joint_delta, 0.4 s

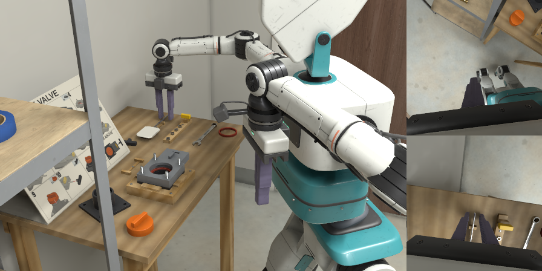R joints 87 93 -91 77 91 -87 -69, 335 -655 20, 0 0 -100, -80 60 0, 30. L joints 137 60 -99 129 -51 101 -110, 280 230 228, 0 0 -100, 0 -100 0, 0. Torso joints 321. Base. Camera 583 1008 804, -20 -86 -46, -97 24 -2

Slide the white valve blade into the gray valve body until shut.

R500500500500500500500470 B500500500
